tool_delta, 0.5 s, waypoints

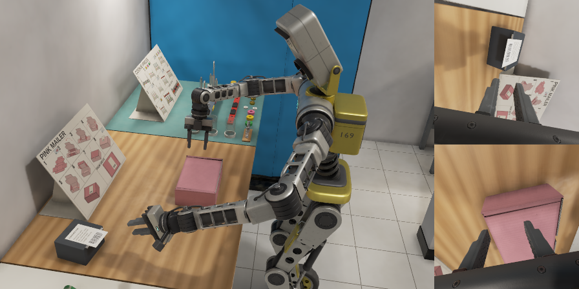R -53 963 1553, -5 96 -27, 99 2 -12, 56. L -232 959 1048, -85 44 31, -41 -90 15, 24. Base. Camera 1099, 2 52 85, 100 -3 0

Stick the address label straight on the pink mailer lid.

R500499501500500500500 L500500501500500500500 B575501520
